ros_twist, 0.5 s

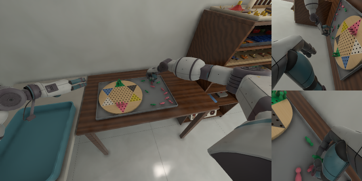R 797 -499 37, 0 -1 -100, 97 23 0, 0, tips 24 43 132, 27 71 134, 9 54 81. L 730 113 266, 72 -24 -66, 12 97 -22, 119, tips 21 14 152, 30 -130 154, 6 -130 154. Base. Camera 187 -35 683, 62 -30 -72, -44 -90 0

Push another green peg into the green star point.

right_twist: {linear: {x: -0.031, y: 0.142, z: -0.051}, angular: {x: 0.00, y: 0.00, z: -0.54}}
right_gripper: {position: 0.000}
right_thumb: {thumb_x: 0.000, thumb_y: 0.000, thumb_z: 0.000}
right_index: {index_x: 0.000, index_y: 0.000, index_z: 0.000}
right_middle: {middle_x: 0.000, middle_y: 0.004, middle_z: -0.003}
left_twist: {linear: {x: 0.000, y: 0.000, z: 0.000}, angular: {x: 0.00, y: 0.00, z: 0.00}}
left_gripper: {position: 0.119}
left_thumb: {thumb_x: 0.000, thumb_y: 0.000, thumb_z: 0.000}
left_index: {index_x: 0.000, index_y: 0.000, index_z: 0.000}
left_middle: {middle_x: 0.000, middle_y: 0.000, middle_z: 0.000}
cmd_vel: {linear: {x: 0.000, y: 0.000}, angular: {z: 0.000}}
